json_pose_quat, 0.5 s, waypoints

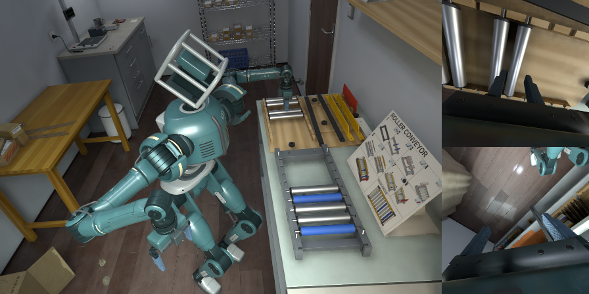R 278 -420 202, 0 0 -100, 0 100 0, 110. L 107 632 95, 0 0 -100, 59 -81 0, 39. Base. Camera 770 -695 972, -53 59 -61, 79 60 -12
{"right": {"position": [0.278, -0.420, 0.202], "rotation": [0.000, 0.000, -1.000, 0.000], "gripper": 0.110}, "left": {"position": [0.107, 0.632, 0.095], "rotation": [0.000, -0.951, -0.308, 0.000], "gripper": 0.039}, "base": [0.000, 0.000, 0.000]}

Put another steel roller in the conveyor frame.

{"left": {"position": [0.110, 0.633, 0.067], "rotation": [0.001, -0.951, -0.308, -0.004]}}
